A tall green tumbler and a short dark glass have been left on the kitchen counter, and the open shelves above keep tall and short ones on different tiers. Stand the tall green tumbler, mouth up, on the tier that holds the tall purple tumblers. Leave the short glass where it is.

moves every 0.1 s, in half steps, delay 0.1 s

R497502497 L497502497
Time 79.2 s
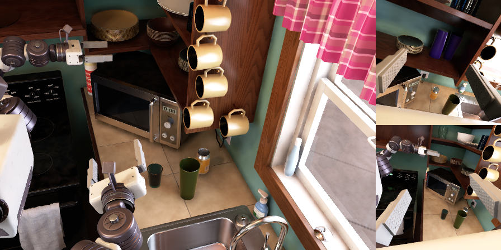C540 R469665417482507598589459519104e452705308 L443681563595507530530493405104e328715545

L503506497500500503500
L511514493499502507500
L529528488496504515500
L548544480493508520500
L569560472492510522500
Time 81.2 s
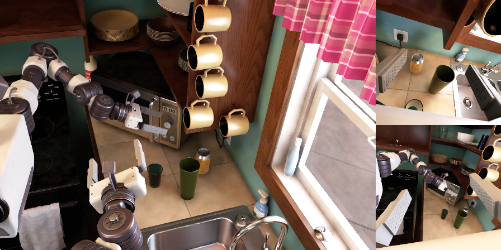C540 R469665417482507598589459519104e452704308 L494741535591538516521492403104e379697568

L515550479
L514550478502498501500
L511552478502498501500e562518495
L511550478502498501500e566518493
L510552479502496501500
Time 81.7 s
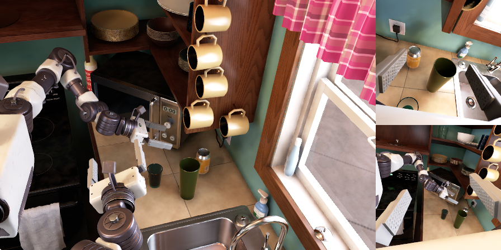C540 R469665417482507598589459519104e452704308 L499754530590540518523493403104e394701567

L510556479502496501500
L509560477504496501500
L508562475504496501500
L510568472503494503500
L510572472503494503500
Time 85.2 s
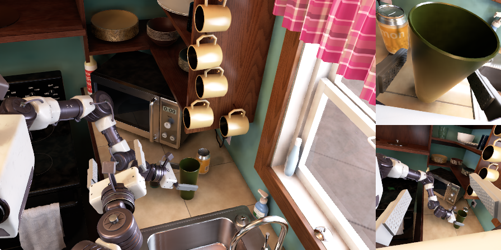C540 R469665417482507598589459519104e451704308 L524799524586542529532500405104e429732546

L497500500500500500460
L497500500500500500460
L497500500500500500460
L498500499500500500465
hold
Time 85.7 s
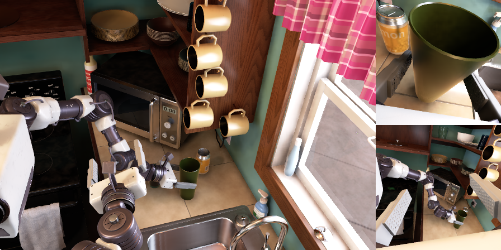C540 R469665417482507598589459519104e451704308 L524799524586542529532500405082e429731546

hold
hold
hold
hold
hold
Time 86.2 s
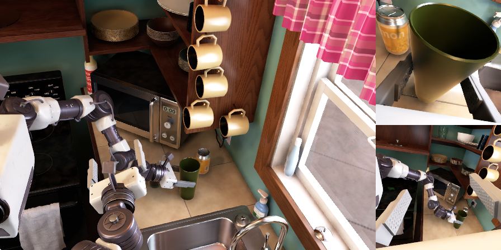C540 R469665417482507598589459519104e451704308 L524799524586542529532500405071e429731546

L496496502
L495484503502502501500
L487466510
L475450518
L460436529
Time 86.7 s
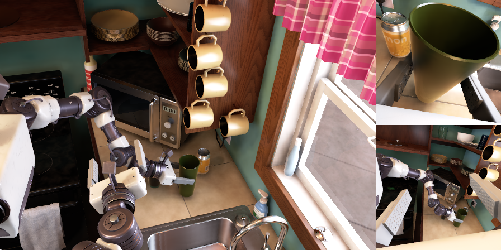C540 R469665417482507598589459519104e451704308 L522794525586543529531500405071e428729548

L449424538
L441422545
L439424548
L437424549
L436424551
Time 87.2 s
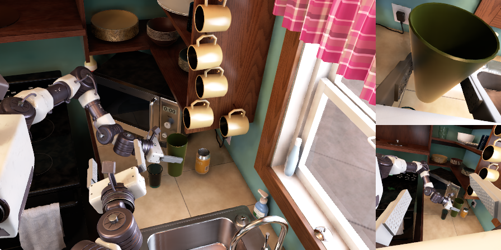C540 R469665417482507598589459519104e451705308 L509775536586543528531500405071e412716560

L435428549
L435426549
L435430549
L437432549
L439434548
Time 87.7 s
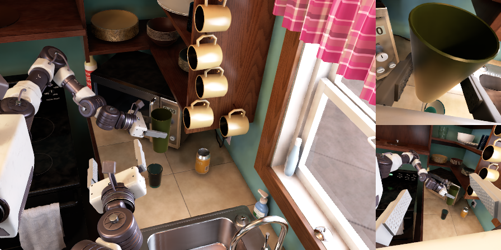C540 R469665417482507598589459519104e452705308 L492755549586543528531500405071e385701568

L440434546
L440434546e399476483
L437432549e400478473
L435432549e405476470
L433432551e415474467
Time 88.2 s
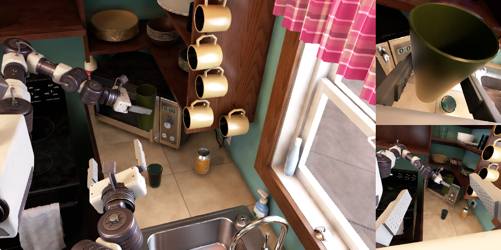C540 R469665417482507598589459519104e452705308 L477737562586542528531500405071e358692564

L435428552
L435426552
L436428551
L437426549
L439426550
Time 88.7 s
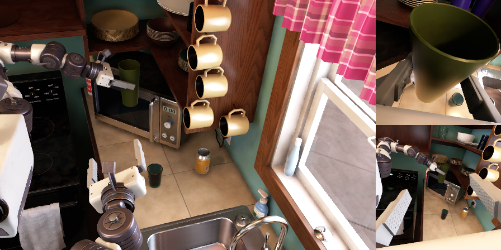C540 R469665417482507598589459519104e452705308 L460718576586543528531500405071e337685554

L439426550
L439424550e468476470
L440420549e475474474
L446420546e484470479
L451420542e494466485
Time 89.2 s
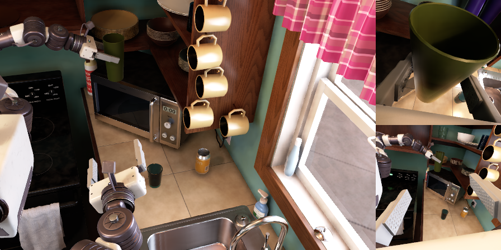C540 R469665417482507598589459519104e452705308 L445698589586543528531500405071e326679545

L467428533e502464491
L487438518
L511458499
L535476480
L558496463
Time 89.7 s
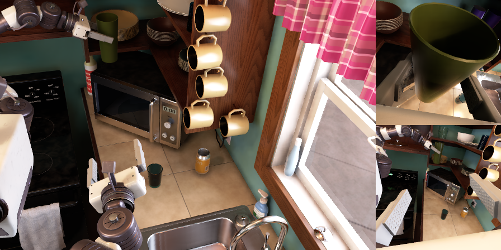C540 R469665417482507598589459519104e452704308 L441682594586543528531500405071e327671543

L574512447
L582524441
L584532438
L583536436
L580538437
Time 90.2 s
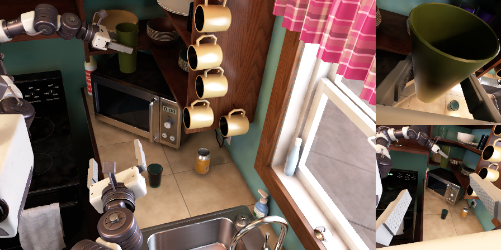C540 R469665417482507598589459519104e452704308 L462687581586543529532500405071e338668551

L579538438
L579540438
L573540441
L565536448
L551528459e582544530
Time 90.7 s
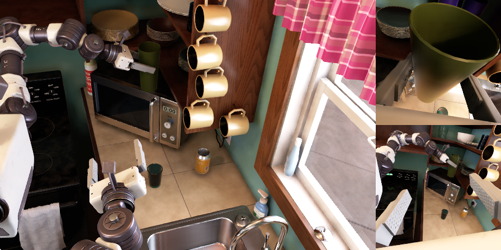C540 R469665417482507598589459519104e452704308 L483697566586543529532500405071e359671561

L530518473
L512510486
L500504494
hold
hold
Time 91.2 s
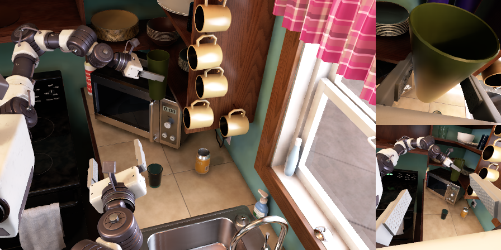C540 R469665417482507598589459519104e452704308 L489701561586543529532500405071e372678565

hold
hold
hold
L496502499
hold
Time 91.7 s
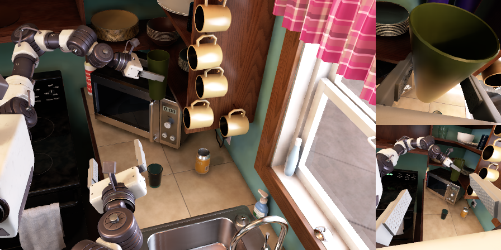C540 R469665417482507598589459519104e452704308 L490701561586543529531500405071e372678565

L493502499
hold
L496502499
hold
hold
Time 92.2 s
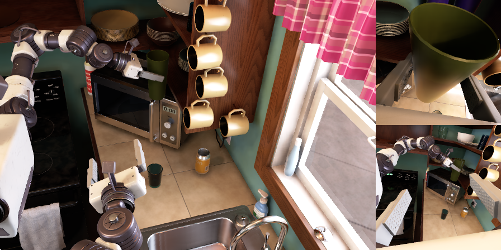C540 R469665417482507598589459519104e452704308 L489701561586543528531500405071e372678565

L504500501
L510502503
L518504507e525514505
L523504509e523494501
L529504509e524484499
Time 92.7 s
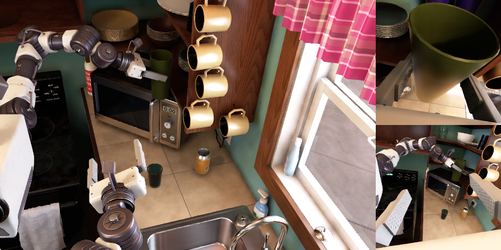C540 R469665417482507598589459519104e452705308 L493701562586543529531500405071e375680566

L532502509e524474497
L533502510500500497500e522462492
L538500511e525450489
L546500513
L554502514
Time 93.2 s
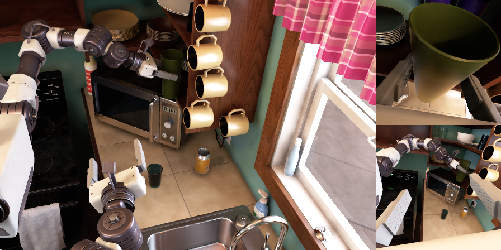C540 R469665417482507598589459519104e452705308 L503702566586542529532500405071e381673565

L562504516
L564504517
L558504515
L545502512
L528504508
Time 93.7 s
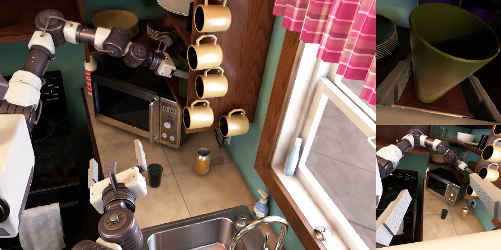C540 R469665417482507598589459519104e452704308 L519703570586543529532500405071e395662561

L515506504
hold
hold
hold
hold
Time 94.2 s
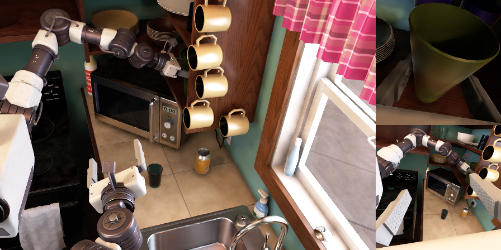C540 R469665417482507598589459519104e451704308 L523704571586542529532500405071e399660559

hold
hold
L497498497
hold
hold
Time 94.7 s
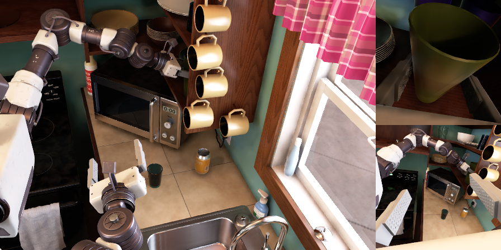C540 R469665417482507598589459519104e451704308 L523704571586542529532500405071e399660559

hold
L497502497
L497506497
L497510497
L498512499
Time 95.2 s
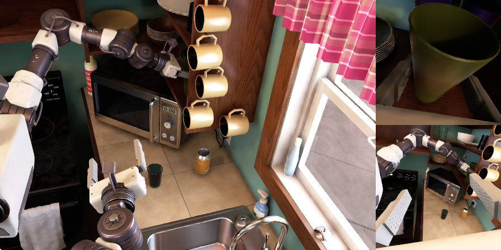C540 R469665417482507598589459519104e451704308 L523705571586542529532500405071e399660559

L498514499
L496512499
L497500497
hold
L498500499
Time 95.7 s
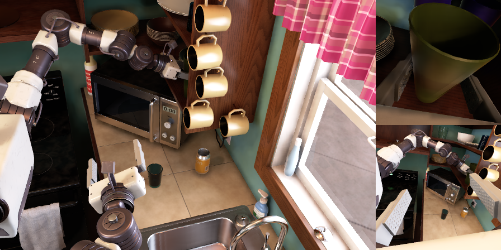C540 R469665417482507598589459519104e451704308 L523706571586542529531500405071e400661560

hold
hold
hold
L496500499500500500519
hold
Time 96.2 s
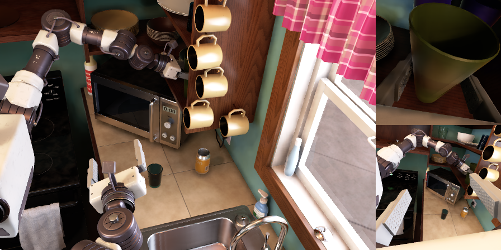C540 R469665417482507598589459519104e451704308 L523706571586542529532500405071e400661560

hold
hold
hold
hold
L494500498500500500508
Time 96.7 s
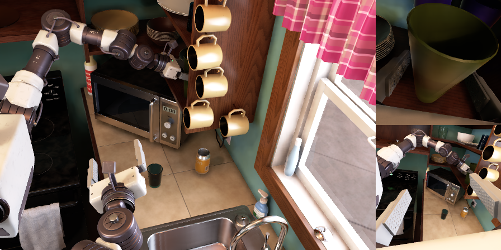C540 R469665417482507598589459519104e451704308 L523706571586542528532500405090e400661560

L487500494
L474498491
L455496485
L439496480
L430496477
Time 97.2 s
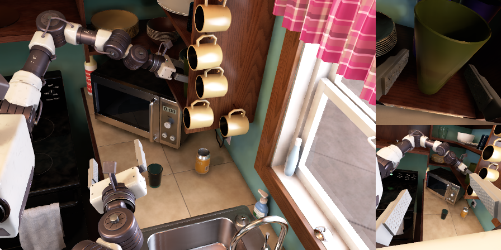C540 R469665417482507598589459519104e451704308 L517705569586542528531500405098e395663561

L427496478
L434496478
L443498481
L452498486
L456500487
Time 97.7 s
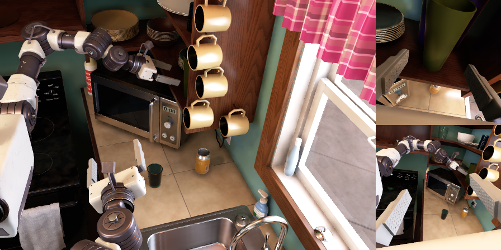C540 R469665417482507598589459519104e451704308 L501704564586542528531500405098e381675566

L459500486e477516502
L458498488e468480494
L455498488e459462489
L456498487
L465500489
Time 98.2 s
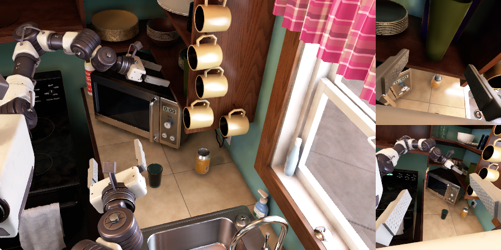C540 R469665417482507598589459519104e452705308 L491703561586542528532500405098e373677565

L474500494
L487502497
hold
hold
L496502499
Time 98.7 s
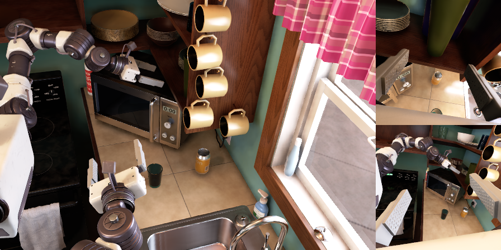C540 R469665417482507598589459519104e452705308 L487703560586542528532500405098e368673564

hold
hold
hold
hold
hold
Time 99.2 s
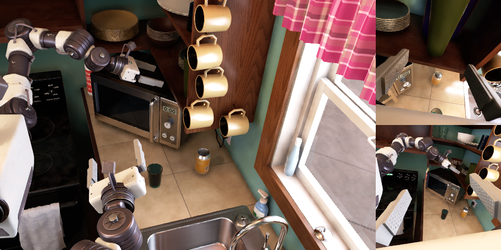C540 R469665417482507598589459519104e452705308 L487703559586542528532500405098e368673564

hold
hold
hold
hold
hold
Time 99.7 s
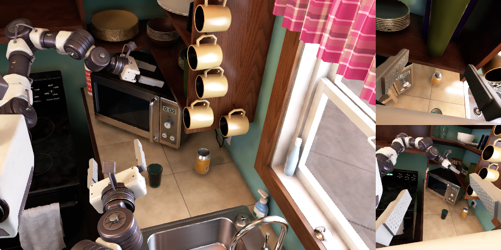C540 R469665417482507598589459519104e452705308 L487703559586542528532500405098e368673564

hold
hold
hold
hold
hold
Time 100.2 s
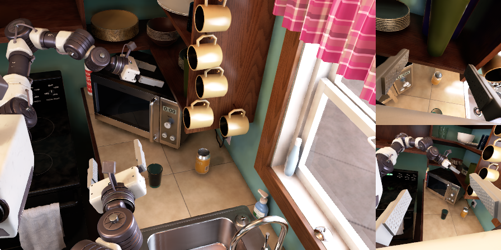C540 R469665417482507598589459519104e452705308 L487703559586542528532500405098e368673564

done
